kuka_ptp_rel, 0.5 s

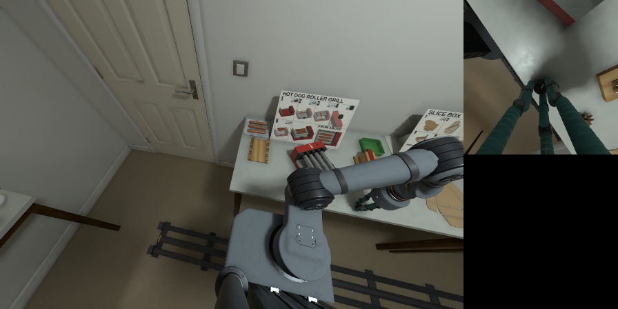R joints 3 71 57 92 -9 36 -7, 333 -405 884, 0 -1 -100, 97 24 0, 28. Torso joints 854. Base. Camera 9 182 1675, 53 11 -84, 20 -98 0

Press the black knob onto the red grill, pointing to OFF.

PTP_REL {A1 -1.71, A2 -4.04, A3 -12.15, A4 3.52, A5 -3.19, A6 10.14, A7 -7.15}
GRIP(15.8)
